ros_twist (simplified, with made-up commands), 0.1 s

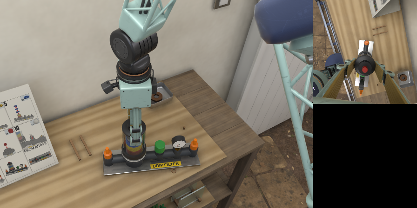R 570 153 1036, 0 0 -100, 92 -39 0, 73. Base. Camera 42 434 1805, 56 -38 -73, -51 -86 5

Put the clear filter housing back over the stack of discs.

twist: {linear: {x: 0.000, y: 0.000, z: 0.000}, angular: {x: 0.07, y: 0.00, z: -1.49}}
gripper: {position: 0.064}
cmd_vel: {linear: {x: 0.000, y: 0.000}, angular: {z: 0.00}}
